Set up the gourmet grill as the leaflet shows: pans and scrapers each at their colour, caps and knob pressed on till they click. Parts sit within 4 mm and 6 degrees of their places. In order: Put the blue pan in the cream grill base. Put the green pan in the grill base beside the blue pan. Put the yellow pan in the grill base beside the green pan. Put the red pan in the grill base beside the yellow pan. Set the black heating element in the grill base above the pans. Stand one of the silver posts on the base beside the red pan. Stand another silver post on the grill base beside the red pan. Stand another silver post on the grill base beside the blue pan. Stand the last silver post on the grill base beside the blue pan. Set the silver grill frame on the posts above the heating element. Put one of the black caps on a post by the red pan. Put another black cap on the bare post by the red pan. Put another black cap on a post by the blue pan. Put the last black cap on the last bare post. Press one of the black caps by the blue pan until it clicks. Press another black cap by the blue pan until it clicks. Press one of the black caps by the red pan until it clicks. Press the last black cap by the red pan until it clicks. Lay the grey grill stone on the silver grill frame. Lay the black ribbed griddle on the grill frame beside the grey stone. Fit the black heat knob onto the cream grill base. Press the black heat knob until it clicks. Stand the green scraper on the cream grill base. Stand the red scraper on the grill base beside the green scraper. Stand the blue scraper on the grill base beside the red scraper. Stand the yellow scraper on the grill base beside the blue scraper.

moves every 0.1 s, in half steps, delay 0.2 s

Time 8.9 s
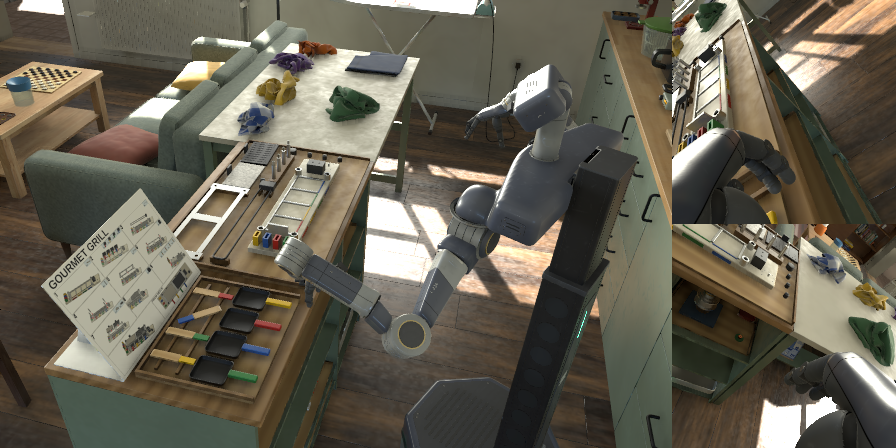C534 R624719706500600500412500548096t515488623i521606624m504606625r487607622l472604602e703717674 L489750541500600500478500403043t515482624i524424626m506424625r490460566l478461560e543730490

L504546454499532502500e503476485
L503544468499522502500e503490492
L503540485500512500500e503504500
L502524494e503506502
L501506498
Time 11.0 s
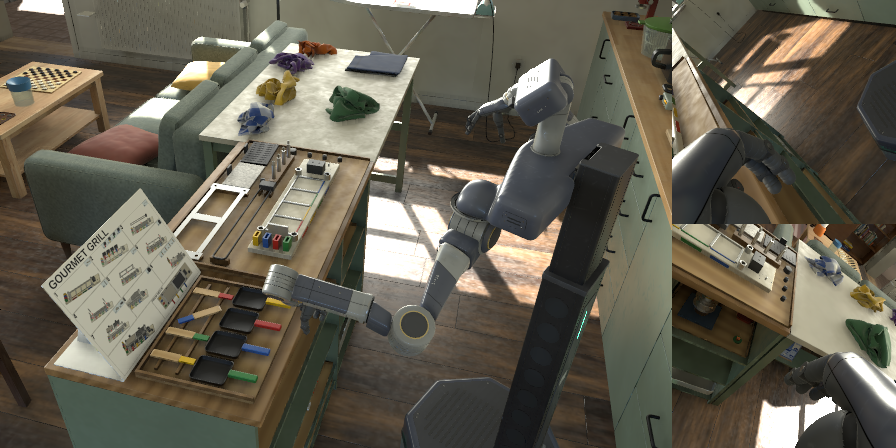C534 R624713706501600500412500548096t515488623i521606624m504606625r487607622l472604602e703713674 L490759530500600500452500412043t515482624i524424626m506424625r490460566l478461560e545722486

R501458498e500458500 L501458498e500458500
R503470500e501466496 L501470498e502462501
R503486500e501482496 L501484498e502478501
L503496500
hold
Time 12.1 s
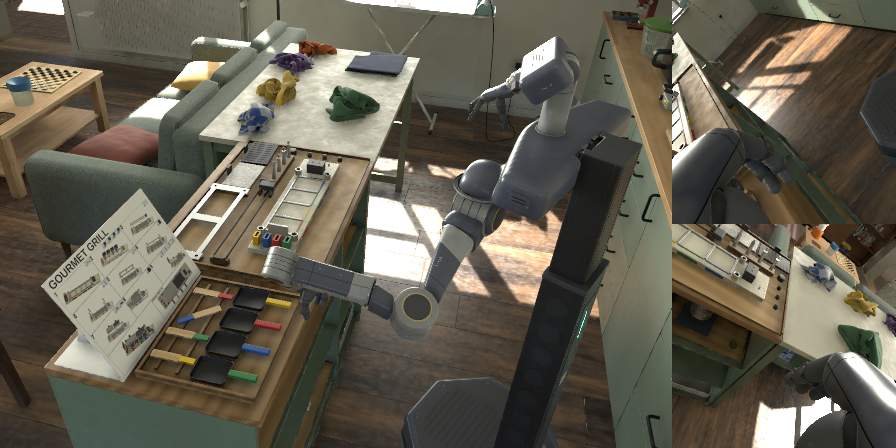C534 R624702706500600501412500548096t515488623i521606624m504606625r487607622l472604602e702701675 L490747529500600500452500412043t515482624i524424626m506424625r490460566l478461560e544709486

R492502504498500499500 L492504504 B537506525
B546508530
B551509534
B554510536
B554510537
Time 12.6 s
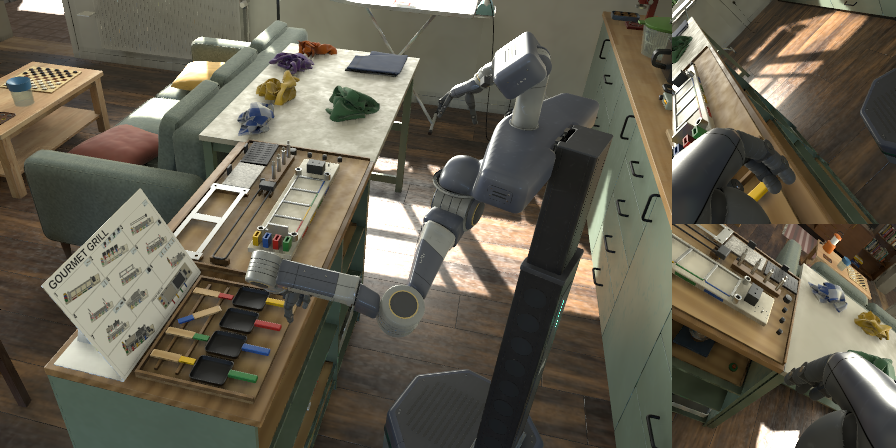C534 R591702715500600500408500539096t515488623i521606624m504606625r487607622l472604602e672701691 L476748526500600500461500408043t515482624i524424626m506424625r490460566l478461560e534709488

B553509536
B548508533
B542507528
B533506522
B523504515
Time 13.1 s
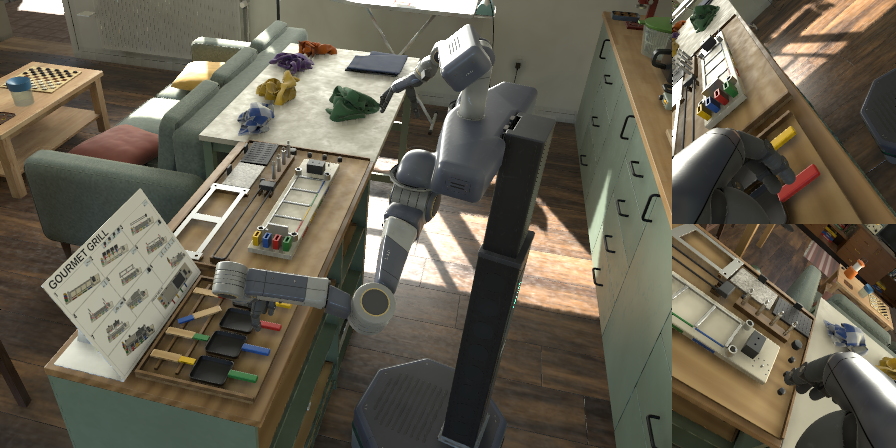C534 R547703721501600500404501527096t515488623i521606624m504606625r487607622l472604602e632701708 L457748519501600500473500404043t515482624i524424626m506424625r490460566l478461560e521709489

B511502508
hold
hold
hold
hold
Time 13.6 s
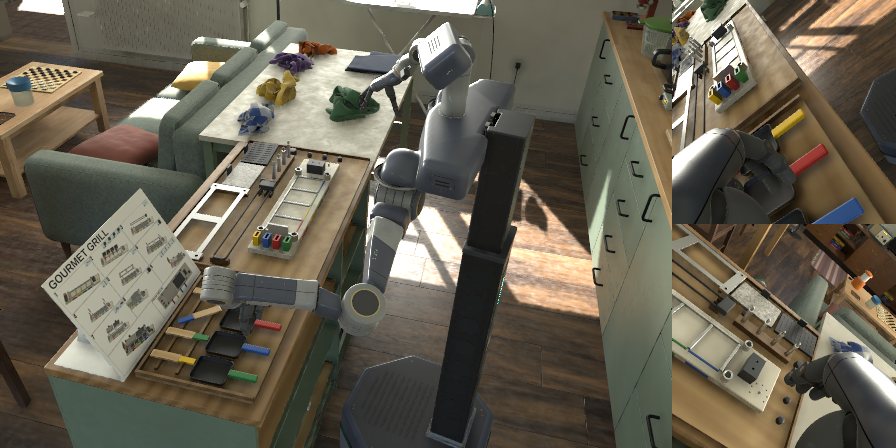C534 R538702721500600500403500524096t515488623i521606624m504606625r487607622l472604602e622701711 L455747516500600500476500403043t515482624i524424626m506424625r490460566l478461560e518709488

hold
hold
hold
hold
L500518500t500495500i500506500m500505500
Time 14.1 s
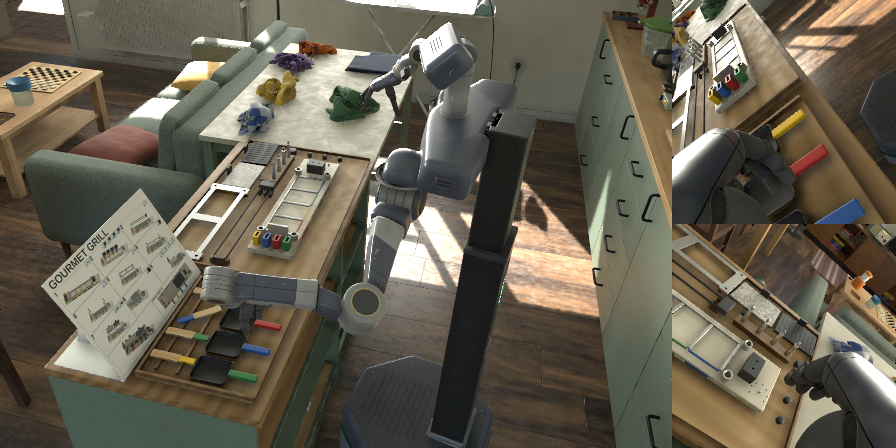C534 R537702721501600500403501524096t515488623i521606624m504606625r487607622l472604602e622701711 L454748516500600500476500403043t515482624i524424626m506424625r490460566l478461560e518709488

L495540504
L492556504500498500500t500495500i500506500m500505500
L492564501499498502500t500496500i500504500m501505500
L494562501t500499500i500502500m500501500e500520510
R503500500 L499554502t501486497i499508498m500507498r500500498l501500498e500514507
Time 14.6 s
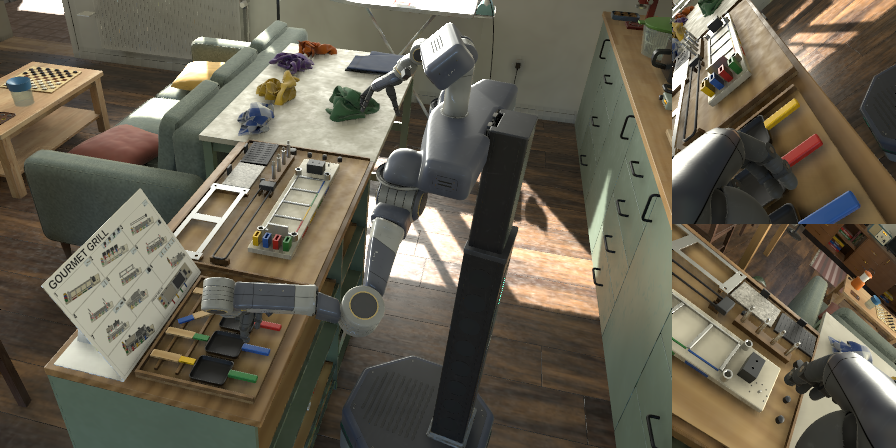C534 R538702721501600500403501524096t515488623i521606624m504606625r487607622l472604602e622701711 L452759517500600500477500403032t515477624i524431626m506430625r490460566l478461560e517714491

L502542501t500498500i500501500m500501500r500500499l501500500
L503532500t500490498i499505499m500506499r500500499l500500499
L501516498t499505501i500496501m500498501r500500501l500500501
L500504500
hold
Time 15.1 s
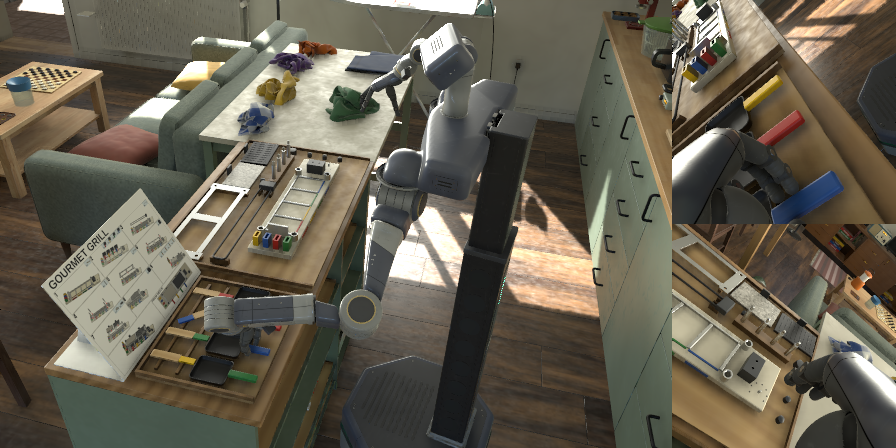C534 R538702721501600500403500524096t515488623i521606624m504606625r487607622l472604602e622701711 L452770517500600500477500403018t515469623i523436625m506435625r490460565l479461559e517717493

hold
Lt500496500i500505500m500504500
Lm500505500
Li500506500m500505500
Lt500496500i500506500m500505500
Li500506500m500505500
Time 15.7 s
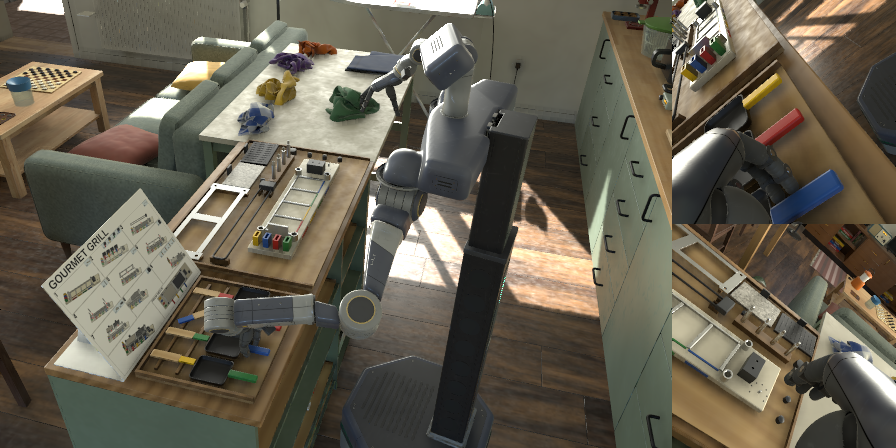C534 R538702721501600500403500524096t515488623i521606624m504606625r487607622l472604602e622701711 L452770517500600500477499403019t515470624i523436626m506436625r490460566l479461560e517717493

Lt500502501i500502500m500505500
Lt501494498i500504498m500503498r500500499l500500499
Lt502481494i499509497m500507496r500500497l500500498
Lt504470488i498513495m499511494l501500497
Lt504470487i497514494m499513493r500500497
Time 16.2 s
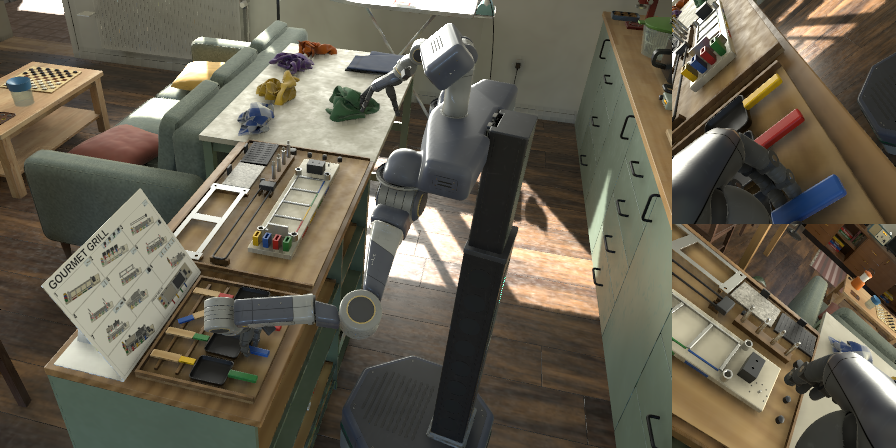C534 R538702721501600500403500524096t515488623i521606624m504606625r487607622l472604602e622701711 L452770517500600500477499403015t515470624i524441625m506440625r490460566l479461559e517717493

Lt503470487i497516493m499514493r500500497l501499497
Li497516494r500500497
Lr500500497l500500498
Lr500500497l500500498
hold
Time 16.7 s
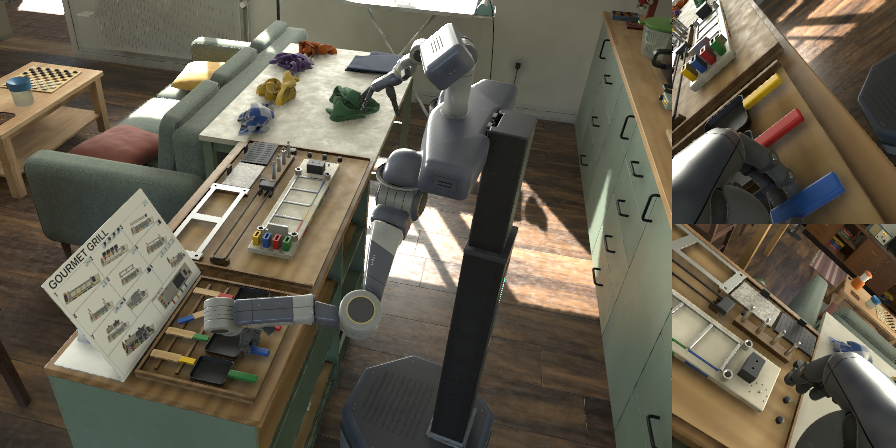C534 R538702721501600500403500524096t515488623i521606624m504606625r487607622l472604602e622701711 L452770517500600500477500403012t515468624i524441625m506440625r490460561l479460555e517717493

L503494500r500499497l500499498
L503474500500500503500
L504452505501500506500
L509446531503500507500r500499499l500499499
L517450562e515502496
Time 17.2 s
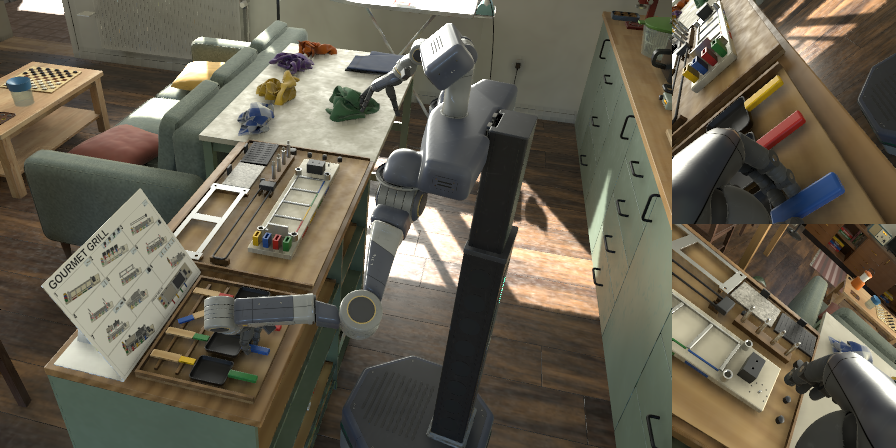C534 R537702721501600500403501524096t515488623i521606624m504606625r487607622l472604602e622701711 L452766517498600500477500403012t515468624i524441626m506440625r490459557l478459552e518717492

L522466585e510508503
L525482599r499499499l500499499e505518511
L524488604e498522513
L524488604e491520516
L524486604e484518518
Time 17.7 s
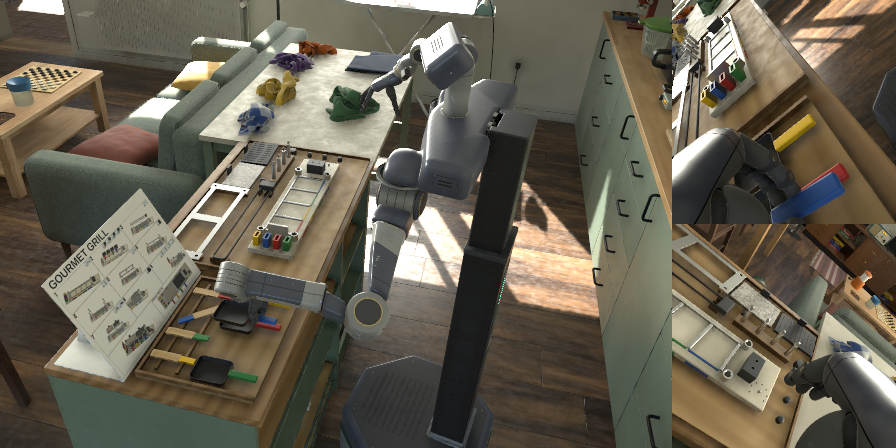C534 R538702721501600500403500524096t515488623i521606624m504606625r487607622l472604602e622701711 L456757535496600500477500403012t515468624i524441626m506440625r490458557l478458551e520719493

L525486602e479514519
L525488602502500501500e472510519
L525488602
L524488604
L524488604
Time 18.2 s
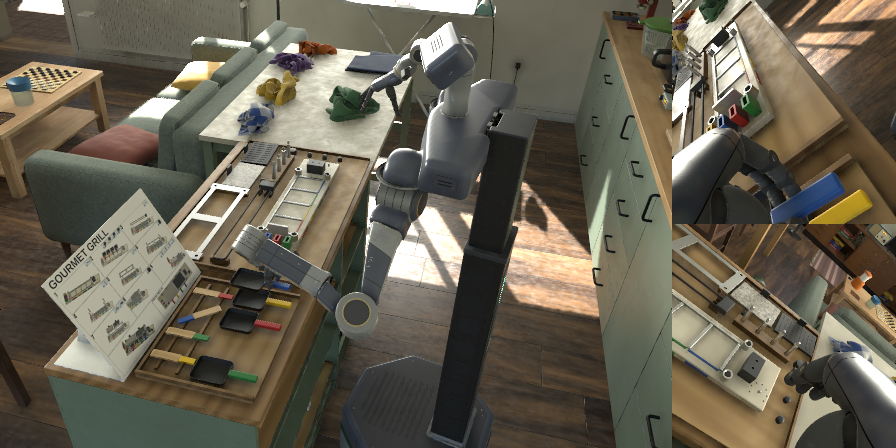C534 R538703721501600500403500524096t515488623i521606624m504606625r487607622l472604602e622701711 L462754564496600500477499403012t515467624i524441626m506440625r490458556l478458551e515723497

L523486601e445498535
L523486601e442494539
L525488602e440494548
L525488602
L523486601
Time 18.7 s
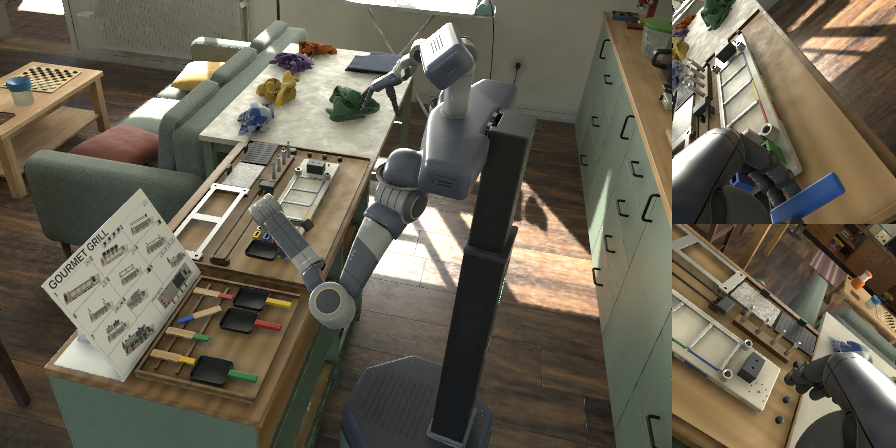C534 R538702722501600500403500524096t515488623i521606624m504606625r487607622l472604602e622701711 L469751596496600500477499403012t515467624i524441626m506440625r490458556l478458551e497723510

L523486601
L523488601502502501500e443484575
L523488601e445478579
L523486601
L523486601
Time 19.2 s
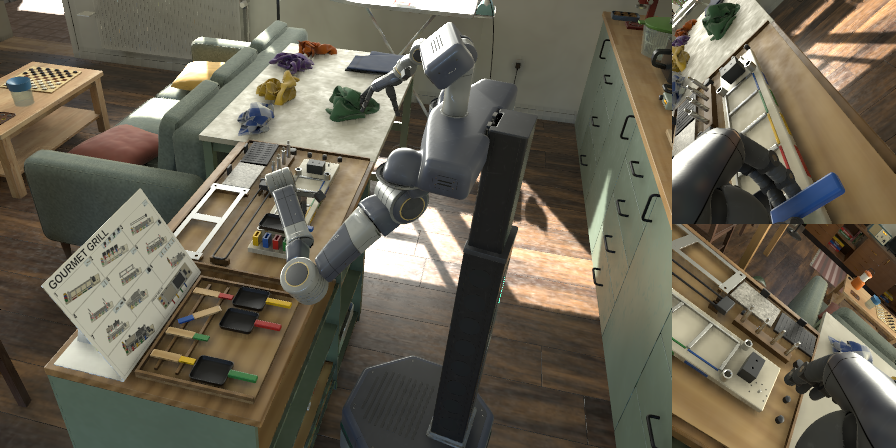C534 R538703722501600500403500524096t515488623i521606624m504606625r487607622l472604602e622701711 L476748625496600500476499403012t515467624i524441626m506440625r490458556l478458551e481719530

L525486599t505471487i497517493r500499500
L523486601e475474596
L523488601e483470596
L523488601e491470597
L522486600
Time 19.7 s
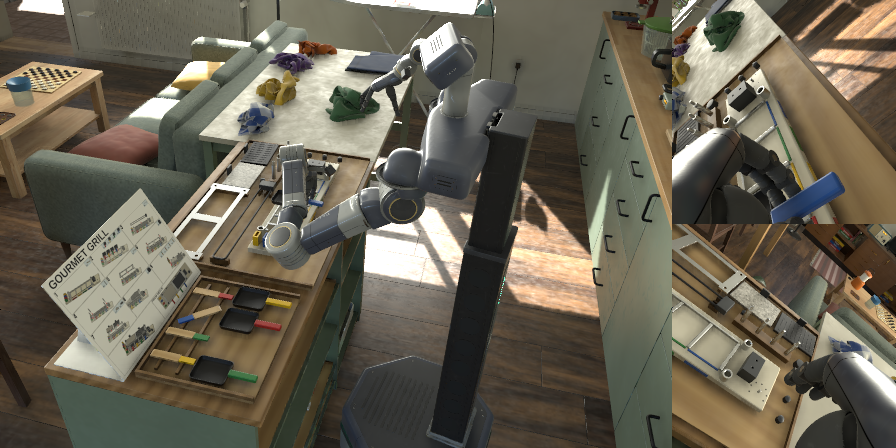C534 R538703722501600500403500524096t515488623i521606624m504606625r487607622l472604602e622701711 L482744654496600500476499403012t515467624i524441626m506440625r490457556l478458551e473713557

L523486598
L523486598
L522486600
L522488600e534466596
L521494597e542466592
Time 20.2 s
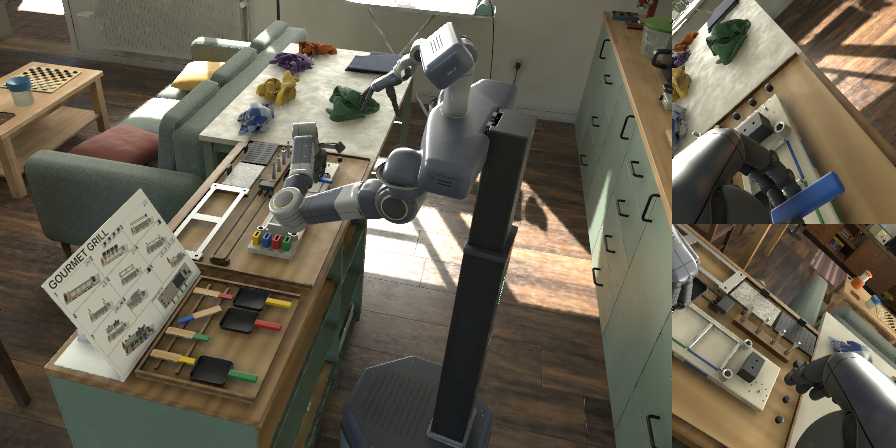C534 R538703722501600500403500524096t515488623i521606624m504606625r487607622l472604602e622701711 L489741682496600500476499403012t515467624i524441626m506440625r490457556l478458551e477705585

L517520582e547482581
L513548564e549502562
L505570534e537522534
L499580509e523530512
L495572496
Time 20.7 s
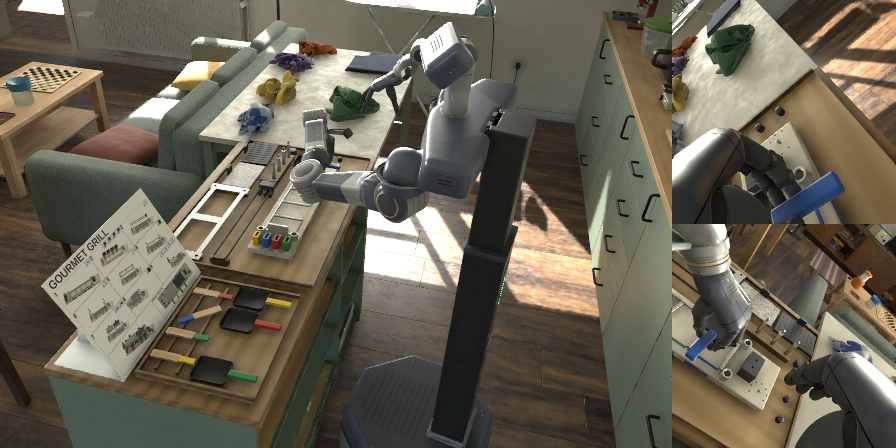C534 R538703722500600500403500524096t515488623i521606624m504606625r487607622l472604602e622701711 L494747706496600500476499403012t515467624i524441626m506440625r490457556l478458551e489702603

L496554495
L501528496
hold
hold
hold
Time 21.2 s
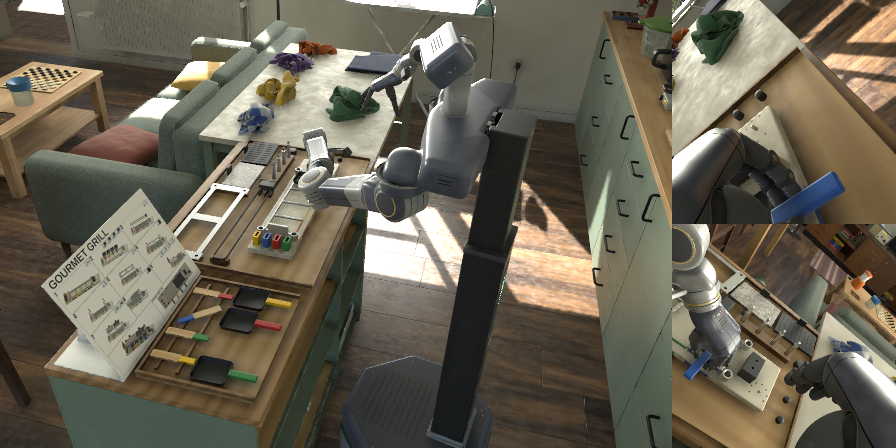C534 R538703722501600500403500524096t515488623i521606624m504606625r487607622l472604602e622701711 L494762706496600501476500403012t515467624i524441626m506440625r490457556l478458551e492707603

hold
hold
L501498496
L502498494
hold
hold
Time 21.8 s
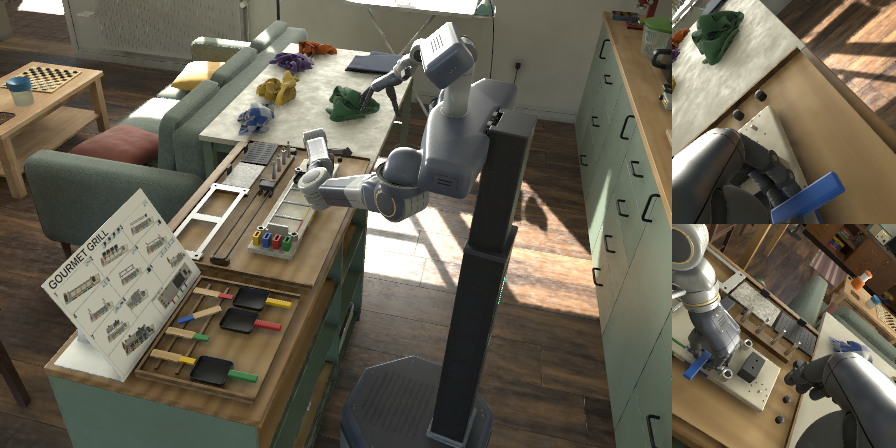C534 R538703722500600500403500524096t515488623i521606624m504606625r487607622l472604602e622701711 L494762706496600501476500403012t515467624i524441626m506440625r490457556l478458551e491708603

hold
L500502497501500498500
L500508497501498496500
L501512498
L501512498
L502508497
